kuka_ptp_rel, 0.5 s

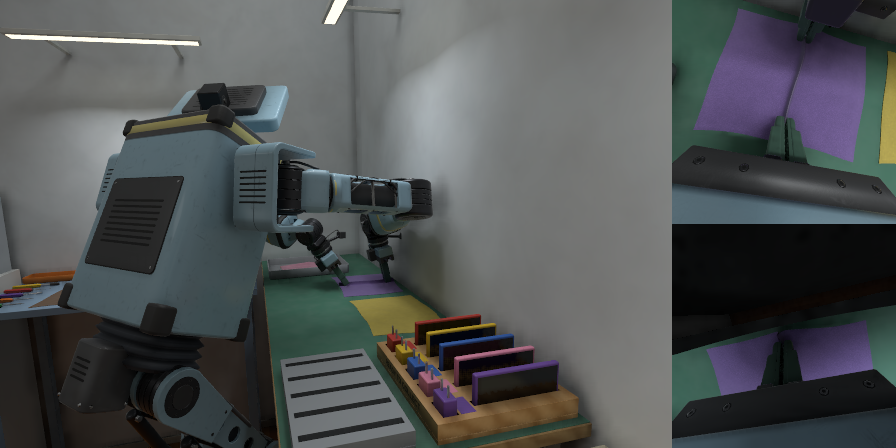R joints 109 40 -100 89 -108 76 -80, 574 -268 815, 14 -15 -98, -73 -68 0, 2. L joints 95 2 -93 90 45 -63 48, 480 -156 817, 36 -40 -84, -74 -67 0, 2. Torso joints 412. Base. Camera -575 -752 1176, 85 50 -13, 50 -86 -3

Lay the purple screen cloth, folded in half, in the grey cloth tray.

R: PTP_REL {A1 2.61, A2 0.52, A3 -0.44, A4 1.52, A5 1.73, A6 1.37, A7 0.26}
R: GRIP(1.7)
L: PTP_REL {A1 1.61, A2 0.45, A3 1.38, A4 1.97, A5 1.50, A6 -2.03, A7 0.07}
